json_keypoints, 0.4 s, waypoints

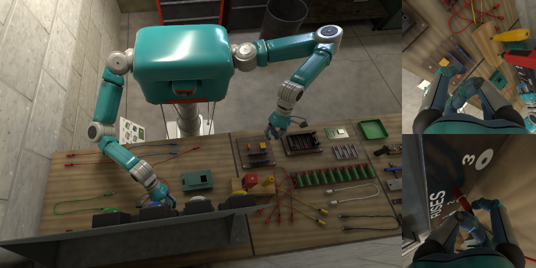R 622 -90 923, 58 44 -69, -81 24 -53, 0, tips 0 22 80, 15 0 120, 0 -7 98, -16 0 121. L 384 361 1064, 44 -9 -89, 89 16 42, 0, tips 0 -22 80, 15 0 123, 0 7 98, -15 0 123. Base. Camera 715 26 1860, -42 4 -91, 7 100 1
{"right": {"points": [552.7, -142.7, 1006.0, 630.1, -92.8, 928.4, 613.9, -88.1, 917.8], "thumb": [0.0, 22.1, 80.0], "index": [14.9, 0.0, 120.2], "middle": [0.0, -7.4, 98.2], "ring": [-15.5, 0.0, 121.4]}, "left": {"points": [331.7, 372.5, 1170.9, 393.4, 362.8, 1067.9, 375.5, 359.6, 1059.5], "thumb": [0.0, -22.0, 79.8], "index": [15.4, 0.0, 122.8], "middle": [0.0, 7.5, 98.0], "ring": [-15.4, 0.0, 122.8]}, "base": [0.0, 0.0, 0.000]}

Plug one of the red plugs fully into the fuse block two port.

{"right": {"points": [552.6, -141.8, 1004.2, 630.0, -92.0, 926.6, 613.7, -87.2, 916.0], "thumb": [0.0, 23.6, 85.4], "index": [15.3, 0.0, 123.1], "middle": [0.0, -17.3, 87.2], "ring": [-15.5, 0.0, 122.5]}, "left": {"points": [331.8, 372.6, 1170.9, 393.5, 362.9, 1067.9, 375.6, 359.7, 1059.5], "thumb": [0.0, -23.4, 85.1], "index": [15.3, 0.0, 122.9], "middle": [0.0, 16.4, 87.2], "ring": [-15.3, 0.0, 122.9]}, "base": [-0.2, 0.0, 0.000]}
